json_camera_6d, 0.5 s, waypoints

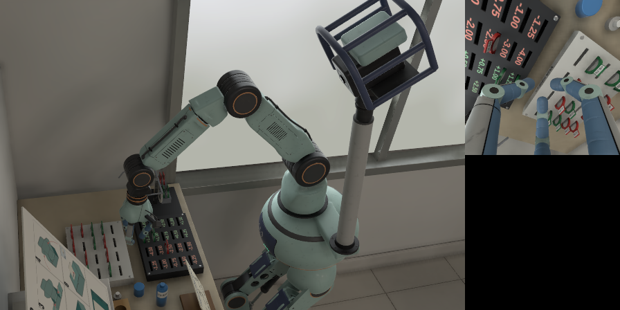R -295 243 1760, -15 79 60, -94 7 -33, 27, tips 0 -21 146, 18 11 146, -18 10 147. Base. Camera 1383, 12 -79 -60
{"arm": {"position": [-0.295, 0.243, 1.760], "rotation": [0.299, 0.611, -0.733, -0.943, 0.070, -0.327], "gripper": 0.027, "thumb": [0.000, -0.021, 0.146], "index": [0.018, 0.011, 0.146], "middle": [-0.018, 0.010, 0.147]}, "base": [0.000, 0.000, 0.000]}

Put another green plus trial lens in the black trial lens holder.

{"arm": {"position": [-0.350, 0.291, 1.696], "rotation": [0.300, 0.605, -0.737, -0.945, 0.083, -0.316], "gripper": 0.027, "thumb": [0.000, -0.022, 0.147], "index": [0.019, 0.011, 0.146], "middle": [-0.018, 0.011, 0.146]}, "base": [0.000, 0.000, 0.000]}
